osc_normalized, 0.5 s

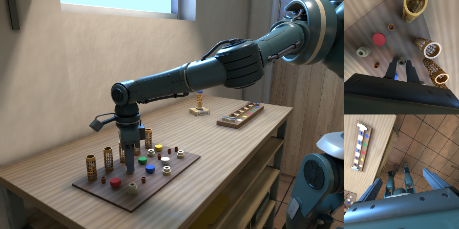R 399 -121 377, 0 0 -100, 0 -100 0, 110. L 5 702 34, 1 0 -100, 99 16 1, 24. Base. Camera -690 648 392, 95 -9 -29, -10 -100 0

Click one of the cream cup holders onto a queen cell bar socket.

[0.000, 0.000, 0.000, 0.000, 0.000, 0.000, -1.00, 0.017, -0.014, 0.083, 0.000, 0.000, 0.000, 0.72, 0.000, 0.000, 0.000]
